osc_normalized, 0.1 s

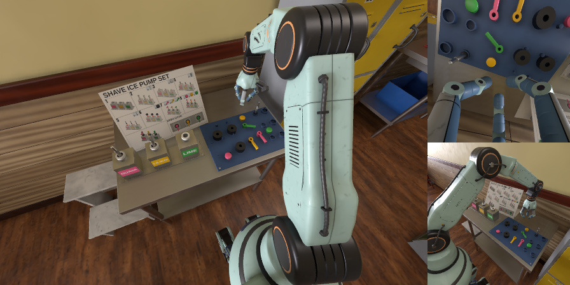R 541 -164 167, 0 0 -100, 16 99 0, 27, tips 0 -21 146, 19 11 146, -19 11 146. Base. Head -21 57. Camera 38 185 703, 51 -20 -84, -36 -93 0

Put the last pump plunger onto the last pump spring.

[0.023, -0.141, -0.039, 0.000, 0.000, 0.000, 0.62, 0.000, 0.000, 0.000, 0.000, 0.000, 0.000, 0.000, 0.000, 0.000, 0.000, 0.000, 0.000, 0.000, 0.000]
